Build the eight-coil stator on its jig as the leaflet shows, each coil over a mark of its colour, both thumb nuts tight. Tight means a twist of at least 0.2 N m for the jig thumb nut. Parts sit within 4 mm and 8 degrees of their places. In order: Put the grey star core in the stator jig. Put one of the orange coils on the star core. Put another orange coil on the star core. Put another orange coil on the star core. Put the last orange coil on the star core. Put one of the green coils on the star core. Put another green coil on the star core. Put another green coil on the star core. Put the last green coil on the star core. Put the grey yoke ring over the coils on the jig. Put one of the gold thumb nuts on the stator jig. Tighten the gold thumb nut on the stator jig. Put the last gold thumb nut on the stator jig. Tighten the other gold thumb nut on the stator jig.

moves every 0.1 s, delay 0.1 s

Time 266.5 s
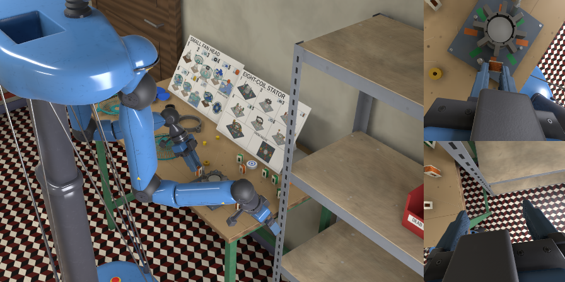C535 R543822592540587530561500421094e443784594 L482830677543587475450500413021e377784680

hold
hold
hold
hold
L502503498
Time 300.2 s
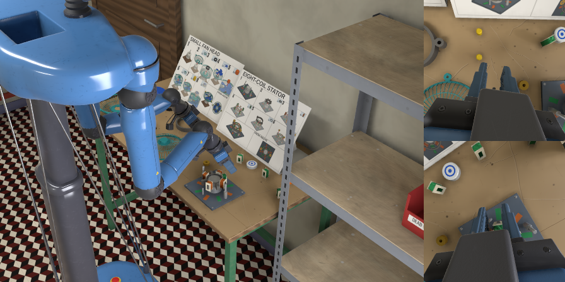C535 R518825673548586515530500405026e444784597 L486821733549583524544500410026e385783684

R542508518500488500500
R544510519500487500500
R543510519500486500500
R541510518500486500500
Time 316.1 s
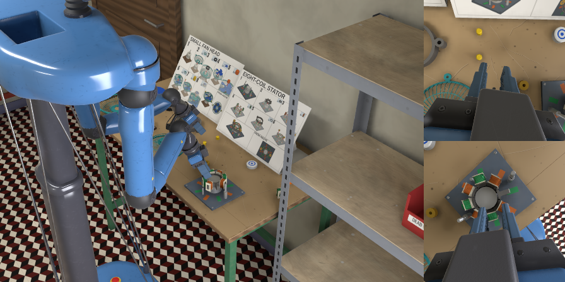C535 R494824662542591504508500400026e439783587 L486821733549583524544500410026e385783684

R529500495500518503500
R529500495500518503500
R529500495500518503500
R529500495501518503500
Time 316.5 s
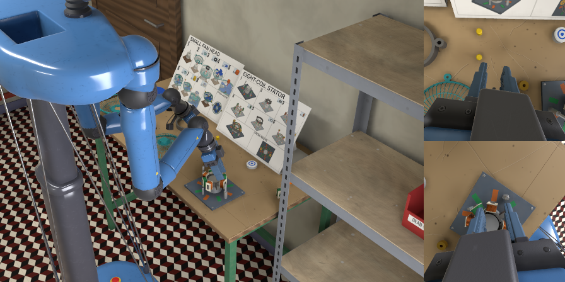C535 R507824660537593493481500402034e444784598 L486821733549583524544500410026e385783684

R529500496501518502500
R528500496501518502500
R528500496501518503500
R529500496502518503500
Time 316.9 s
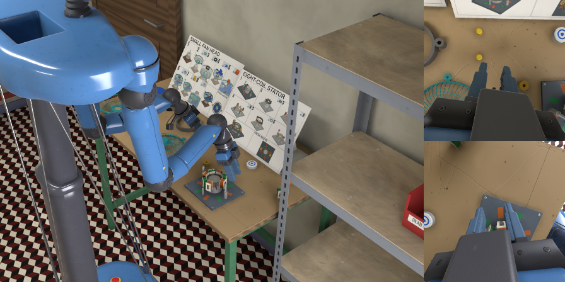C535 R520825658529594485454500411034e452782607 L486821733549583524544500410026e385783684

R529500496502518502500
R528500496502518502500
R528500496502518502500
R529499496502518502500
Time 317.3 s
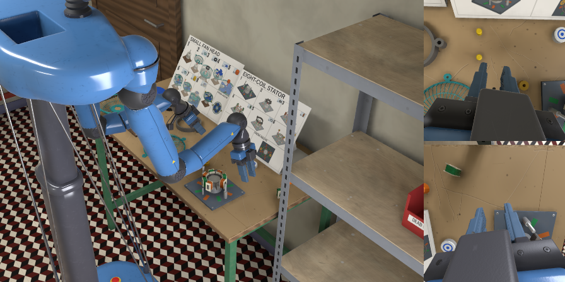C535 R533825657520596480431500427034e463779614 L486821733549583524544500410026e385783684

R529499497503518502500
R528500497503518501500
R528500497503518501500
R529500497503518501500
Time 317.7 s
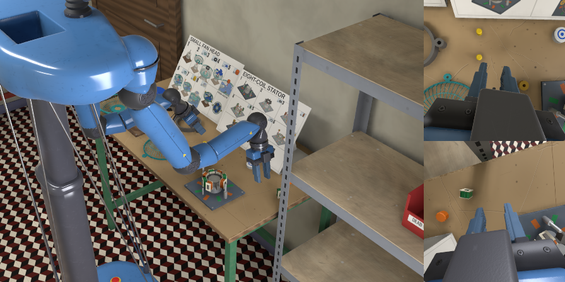C535 R546825655512597480414500449034e475774619 L486821733549583524544500410026e385783684

R529504497503517501500
R527511497503517501500
R522515498503514500500
R515516499502509500500
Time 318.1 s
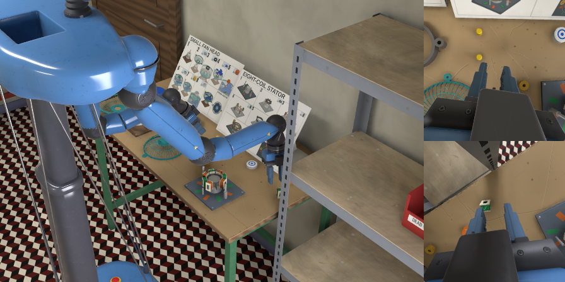C535 R558828654504598482403499474034e488766623 L486821733549583524544500410026e385783684

R508512499501505500500
hold
hold
hold
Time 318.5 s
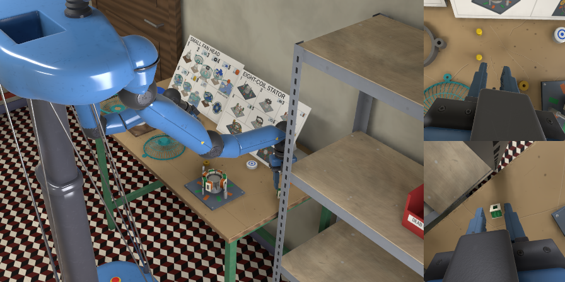C535 R563833653502599483401499483034e493762624 L486822733549583524544500410026e385783684

hold
hold
R501505500500498500500
R501510500500496499500
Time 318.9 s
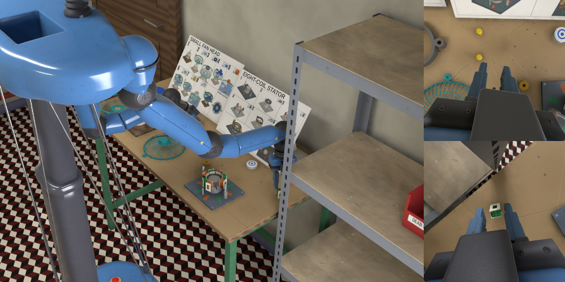C535 R563833654502599483401500483034e493762624 L486821733549583524544500410026e385783684

R501516498500497499500
R500521497500498500500
R501518497
R501511498
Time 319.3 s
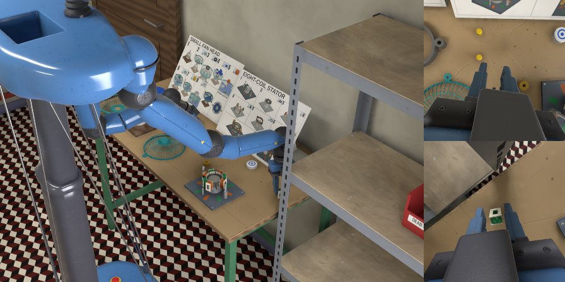C535 R563840653503599483402500479034e494761624 L486821733549583524544500410026e385783684

R500505499
hold
hold
R500500500500500500466
hold
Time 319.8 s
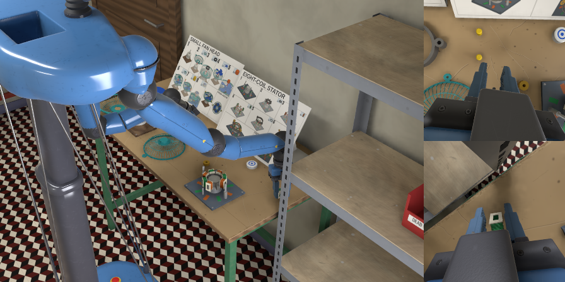C535 R563843652504599483402500479034e495760624 L486821733549583524544500410026e385783684

hold
hold
hold
hold
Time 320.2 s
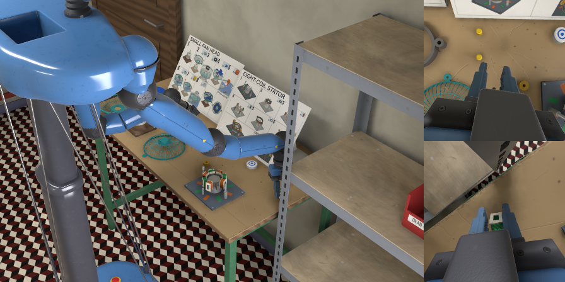C535 R563843652504599483402500479022e495760625 L486822733549583524544500410026e385783684

hold
hold
R500492500
R500484500
R498475499500500499500
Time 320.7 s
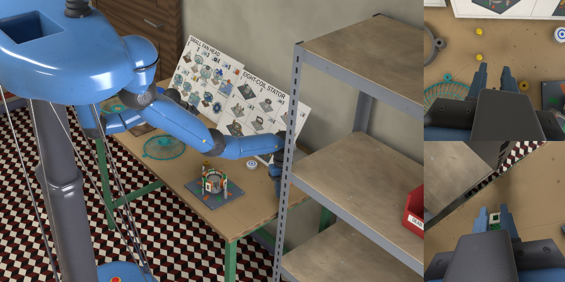C535 R563842652504599483402500479021e495761624 L486822733549583524544500410026e385783684

R495469496499499498500
R486475488498497495500
R477483481497495492500
R470489475497494489500
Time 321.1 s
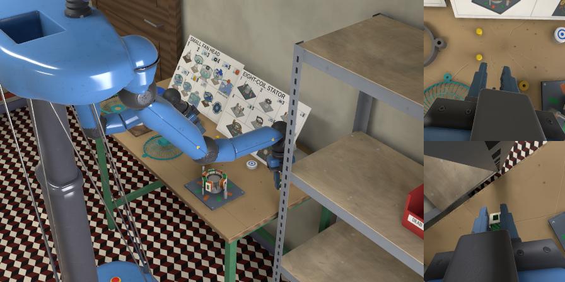C535 R561831650508598483403504477021e487768620 L486822733549584524544500410026e385783684

R464492470497493487500
R462494465496492486500
R465494460495490488500
R471495455494489492500
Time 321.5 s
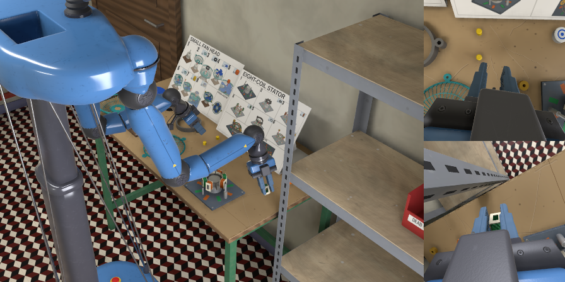C535 R546826638529594481408521466021e462781607 L486822733549583524544500410026e385783684

R481495449492489496500
R491495445490489500500
R501496444489490504500
R507496445488491506500
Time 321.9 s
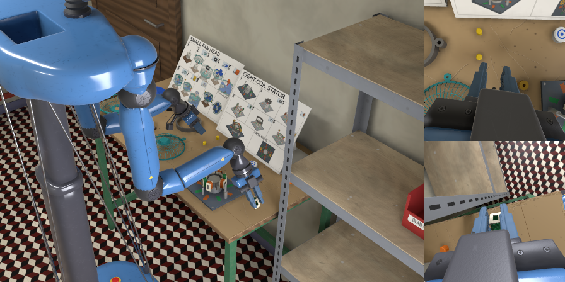C535 R537824616539589477417522448021e444784595 L486821733549583524544500410026e385783684

R510496446487491507500
R510496451488493506500
R508497464492495504500
R505498479495497502500
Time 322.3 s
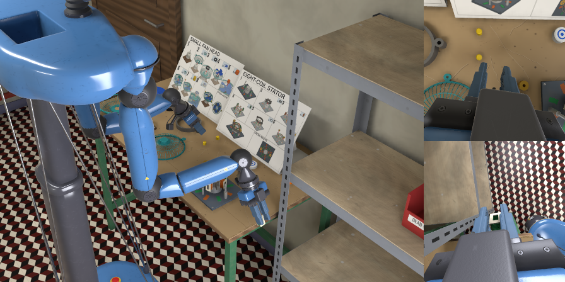C535 R541822593534588466424505436021e444784595 L486821733549583524544500410026e385783684

R502499491
hold
R500499500499500500500
hold
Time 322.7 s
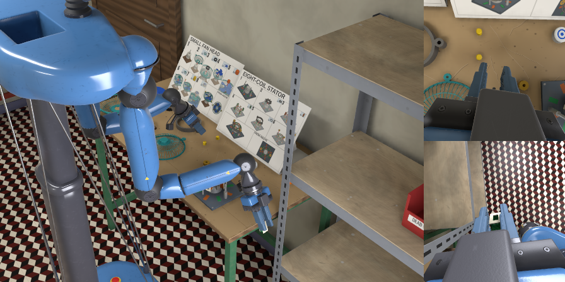C535 R542822587533587463425501434021e445784595 L486821733549583524544500410026e385783684

hold
B500501500
R500500500 B500508500
B500520500
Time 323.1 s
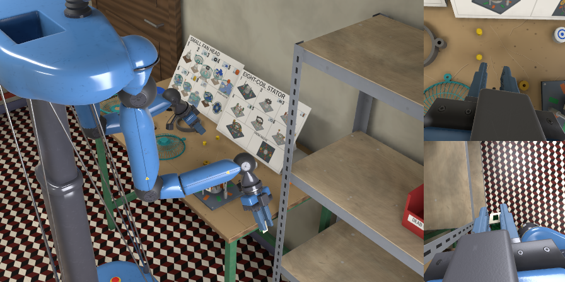C535 R542822587533587463425500433021e445784595 L486821733549583525544500410026e385783684

B500532500
B500541500
B500548500
B500552500
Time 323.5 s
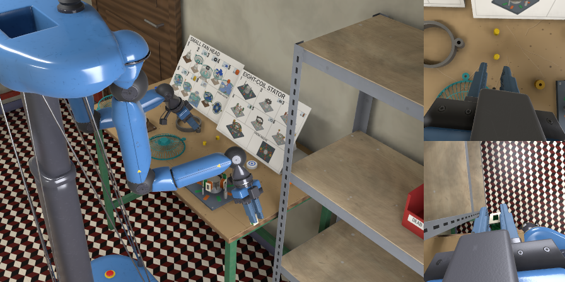C535 R533822599533587463425500434021e437784605 L476821745549584525544500410026e378783694

B500554500
B500554500
B499551500
B499545500
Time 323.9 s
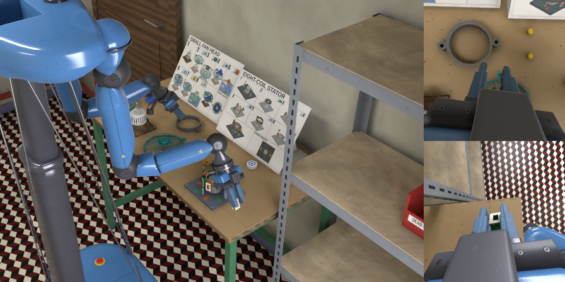C535 R518822618533586462425500434021e423784624 L462821764549583524544500410026e363783713

B500537500
B500528500
B500517500
hold
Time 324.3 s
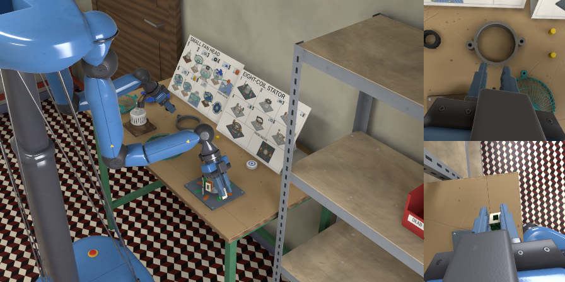C535 R508821631534586462425500433021e412784637 L452822777550583524544500410026e353783726

hold
hold
hold
hold
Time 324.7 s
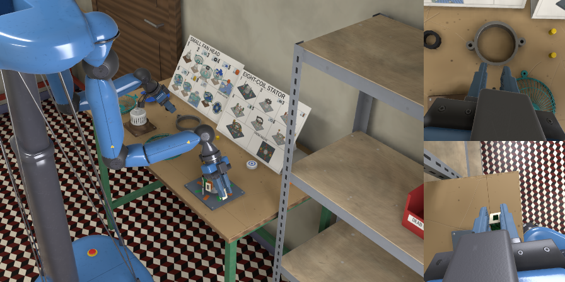C535 R509822630533587463425500434021e411784638 L453821776549584525544500410026e352783727

hold
hold
hold
hold
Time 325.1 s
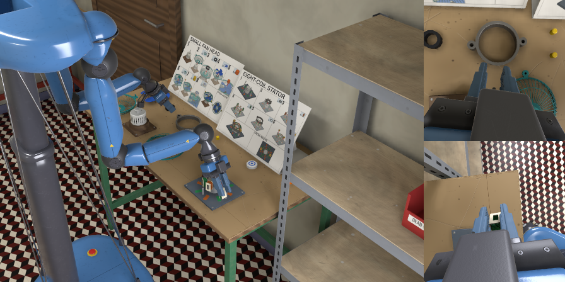C535 R508822631533586462425500434021e411784638 L452822777549583524544500410026e352783727

R500502501501502501500
R498503504503504502500
R497506509505508504500
R496510511506511505500
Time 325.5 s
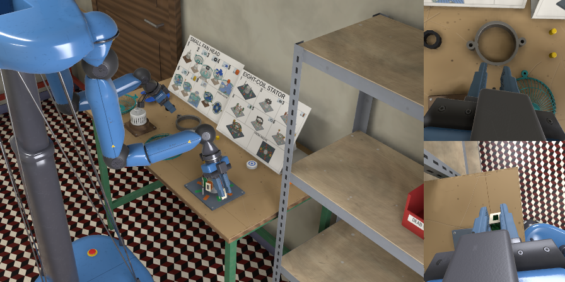C535 R508823632530588464422500437021e412784638 L452821776549583524544500410026e352783727

R497511513508513505500
R496512513509513506500
R496512514509513505500
R496511514509514505500
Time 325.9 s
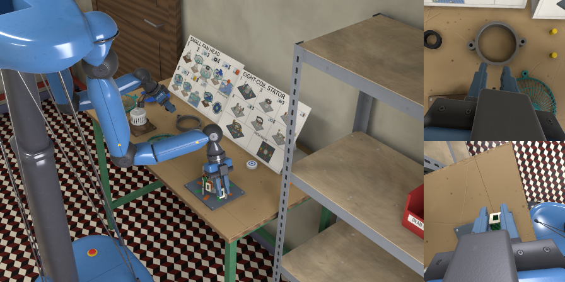C535 R506828637516594470412500453021e419783640 L452821777549583524544500410026e352783727

R497510514510513504500
R497510513509512503500
R498507510507509502500
R499504506504505501500
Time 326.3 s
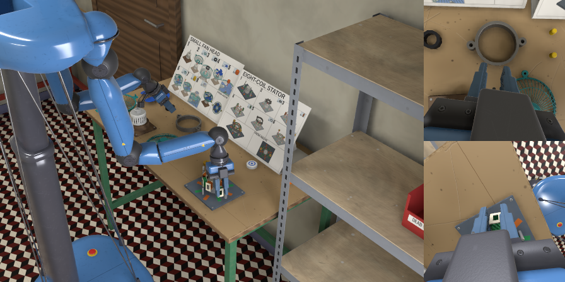C535 R505833643506598481404500471021e423783640 L452821777549583524544500410026e352783727

R499502502502503500500
R500500501501501500500
hold
hold
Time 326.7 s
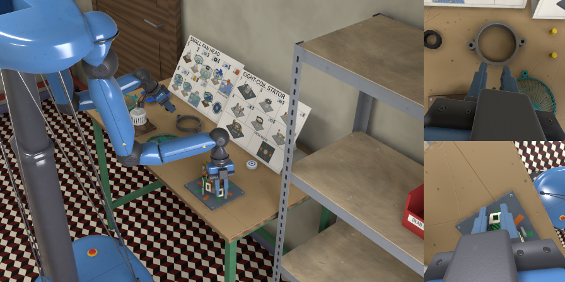C535 R505834644504599484403500475021e424782640 L452821776549583524544500410026e352783727

hold
hold
R499500500
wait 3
R498501504
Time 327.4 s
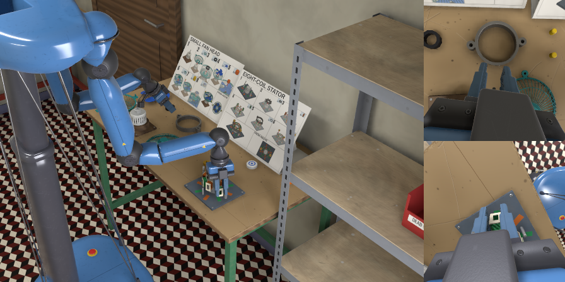C535 R505834644504599484403500474021e424782640 L452821776549583524544500410026e352783727

R497502507
R497503508500501500500
R497503508
R498502507
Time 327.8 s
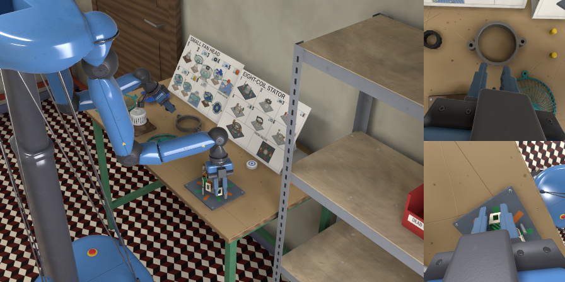C535 R504835647504599483403500475021e423782641 L452821777549583524544500410026e352783727

R498500507
R498499508
R497499509
R497499509
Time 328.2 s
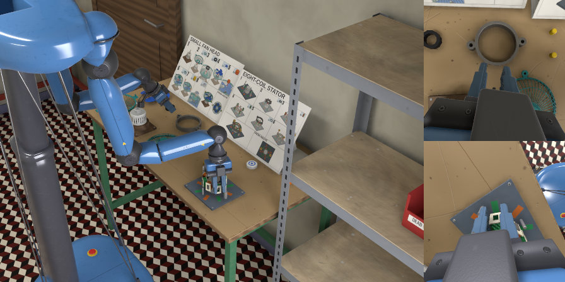C535 R503835651504599483403500475021e423783641 L452821776549583524544500410026e352783727

R498499508
R499499505
hold
hold
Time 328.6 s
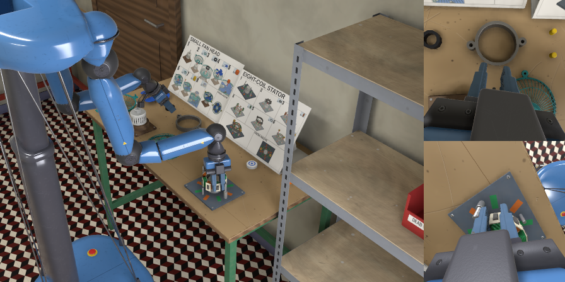C535 R502835653504599483403500475021e423783642 L452821776549583524544500410026e352783727

R500500500500500500510
R500500500500500500505
hold
R499499500
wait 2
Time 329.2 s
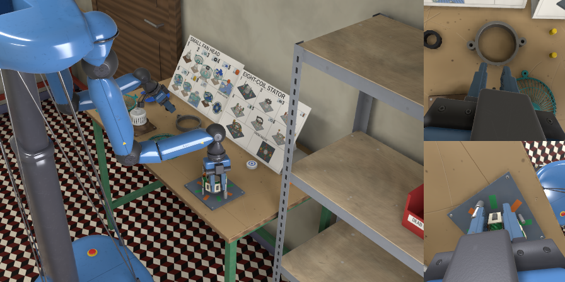C535 R502835653504599483403500475027e423783641 L452821776549583524544500410026e352783727

R500498500 L501500500500500500506
R500486500 L503501503500503500500
R500474503 L507503506500507500500
R497475517503500500500 L513506510500511501500
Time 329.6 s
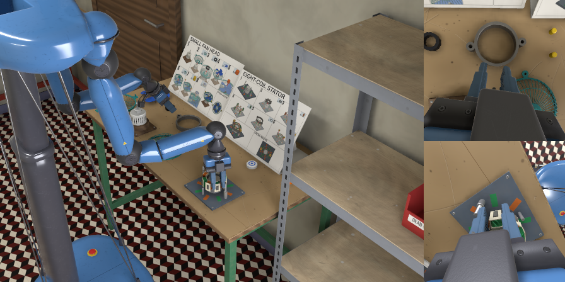C535 R502831654504599484403500475026e423783642 L453822777550584523541500409028e352783728

R494485533506499502506 L518509513500516501500
R493495546508498503500 L519510515499518501500
R492501554509498503500 L517510516499518501500
R491503557510499503500 L513509516500519501500
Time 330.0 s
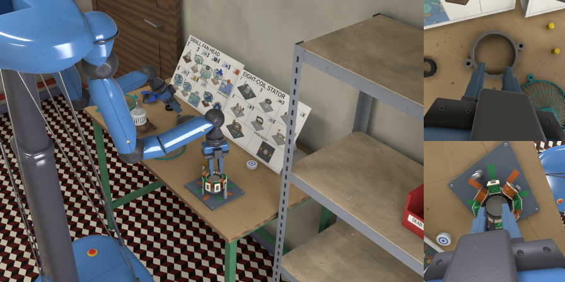C535 R500826669502600493404500473026e425782644 L461826783553584510518500402032e361781734

R490503558511499503500 L507509516500519501500
R490503558511498503500 L501509516500519501500
R490503557510498503500 L495510516500519501500
R491502557510498503500 L488510516501519501500
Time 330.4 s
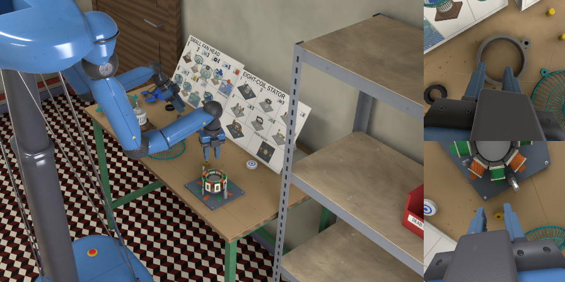C535 R495827695498600508404500471032e428781649 L463831790552585494489500401032e369778743

R491502558511498503500 L484510516501518501500
R490502558511499503500 L481510517500518501500
R490502557511499503500 L481509516500517501500
R491502557511498503500 L485507511501513501500
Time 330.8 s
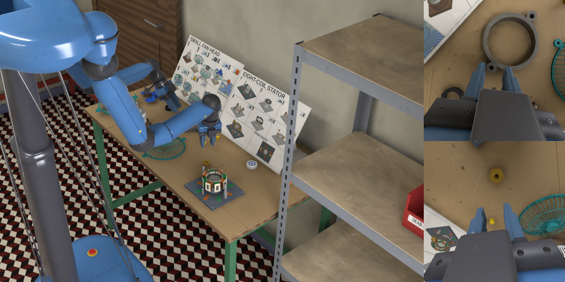C535 R491828720493597522405500469032e433779656 L456835798547586480462500408032e372774752

R491502558511498504500 L490504507501509501500
R491502557511498504500 L495501503
R491503556510499503500
R491509553510499503500
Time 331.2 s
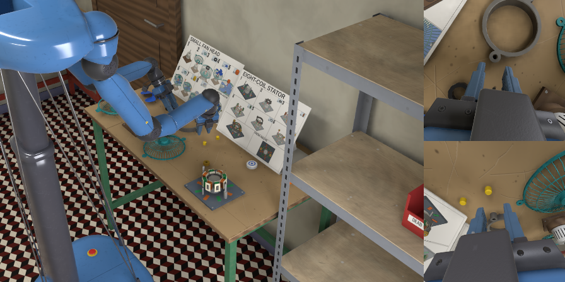C535 R487829745486592536406499466032e438774666 L452837800544586476452500412032e373772756

R492515548509499503500 L500500500
R495517534507499502500
R497514520
R499508508502500500500
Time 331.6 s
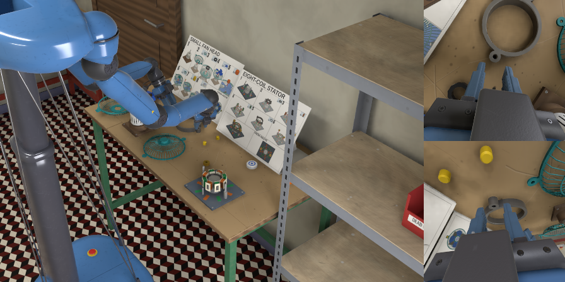C535 R483836763482587545407499464032e443767677 L452837800544587476452500412032e373772756

hold
hold
hold
hold
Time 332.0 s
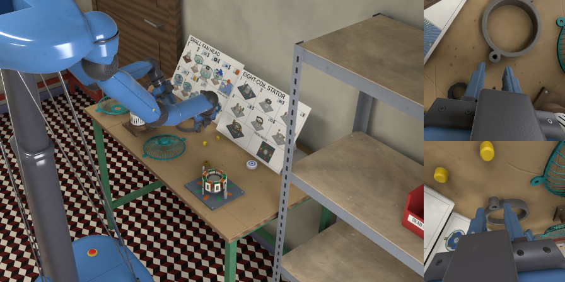C535 R483837765482587546407500464032e444766678 L452837800544587476452500412032e373772756

hold
L499500501
L499500501
hold
hold
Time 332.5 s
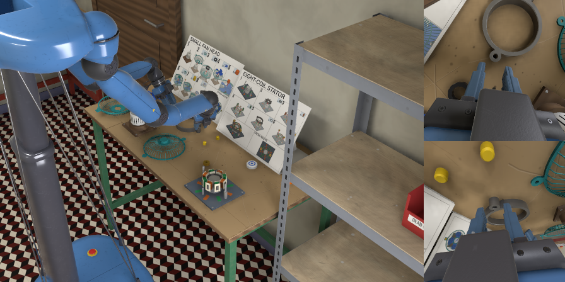C535 R483837765482587546407500464032e444766678 L452837801544587476452500412032e373772756

R500504502 L502504499500501500500
R499510505500501500500 L505509498
R498515508 L508515496
R497517510501500500500 L510518495
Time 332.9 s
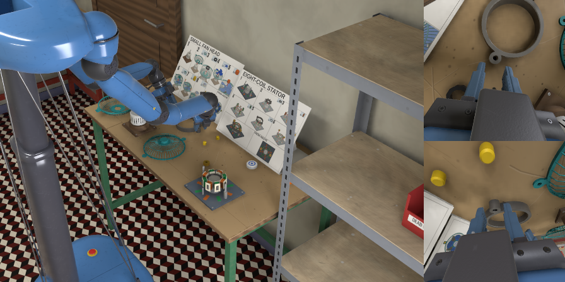C535 R483840766482587546407500465032e444765680 L454840800544587476451500413032e374771757

R497515508 L508515495
R498510505 L505509497
L502504498500500500500
hold
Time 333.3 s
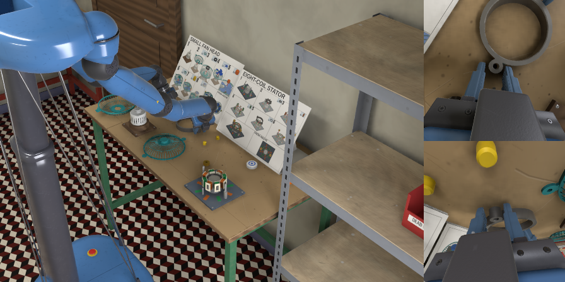C535 R482846769482586547407500464032e447760685 L457846798544587476451500413032e378769758

hold
R500500500500500500468 L500499500500500500468
hold
L500500500
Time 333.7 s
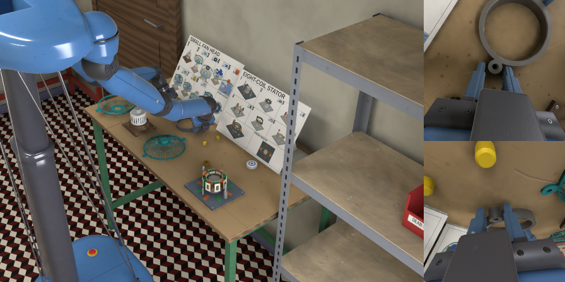C535 R482846769482586547407500464032e448760686 L457846798544587476451500413032e378769759

hold
hold
hold
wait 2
R500491500 L500491500
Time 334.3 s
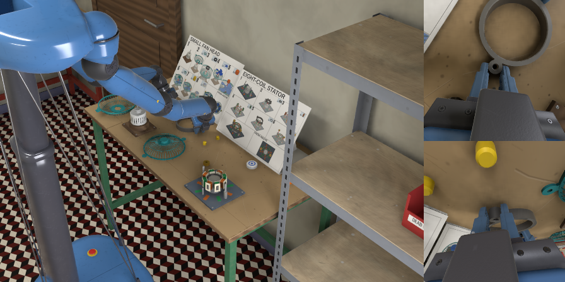C535 R482846769482586547407500464023e448759686 L457846798544587476451500413023e378769759

R500481500 L500482500
R500470500 L500470500
R500464498 L499464498
R501463492 L501463492
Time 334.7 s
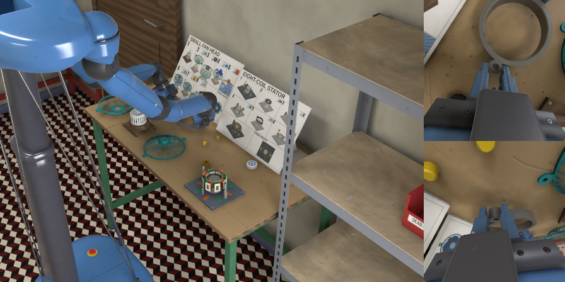C535 R482839769482587547407500464023e445763682 L457839798544587476451500413023e376771757

R503466484 L503466485
R506474475 L506474476500501500500
R508483467500501500500 L509483468
R509491462 L510490463
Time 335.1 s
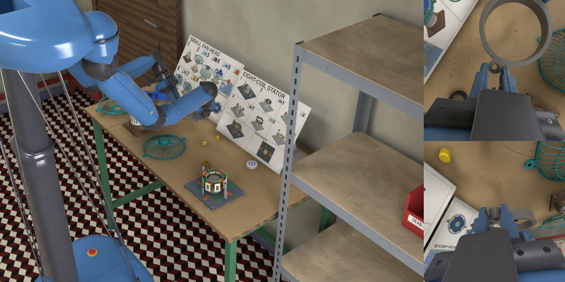C535 R483825763482586547407500464023e441769675 L458825792543587476451500413023e374773752

R509494461 L509494461
R509497460 L509496461499501499500
R509498460500501501500 L509498461
R509500460 L509499461
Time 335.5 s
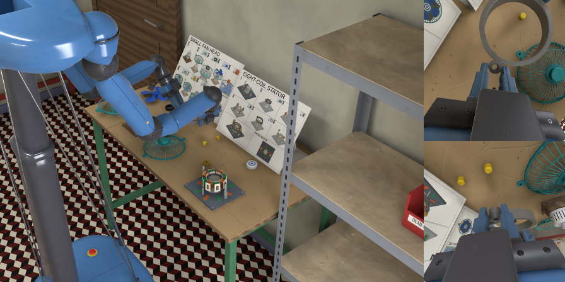C535 R488822746483586547406500465023e438774665 L463822775543587476451500413023e372777744

R509500461500501500500 L509499461500501500500
R509500461 L510499462
R509499460 L510499461
R509499460500501500500 L509498461499502499500
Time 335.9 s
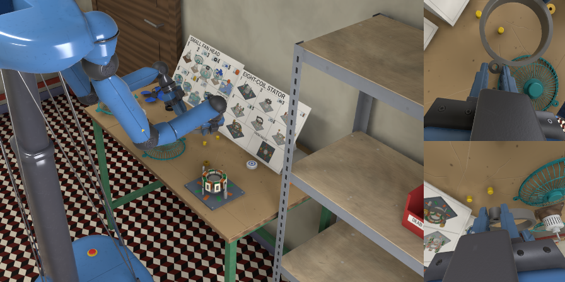C535 R492822729483586547406500466023e436778656 L467822758543587475450500413023e371778737

R509499461 L509498461
R509499461 L509498461500501500500
R509500461 L509499461
R509500461500502500500 L509499461
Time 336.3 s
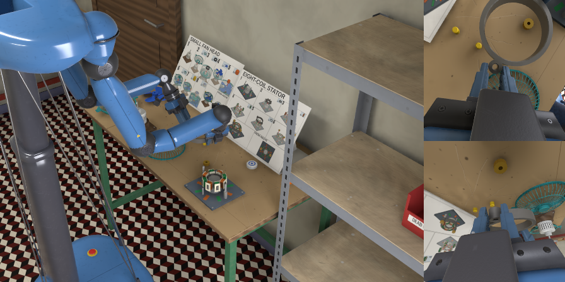C535 R496822711483586548406500466023e434779649 L472822741543587475449500414023e371779732

R509499461 L509499461499501499500
R509499460 L509498461
R509499461 L509498461500502500500
R509499461 L509498462
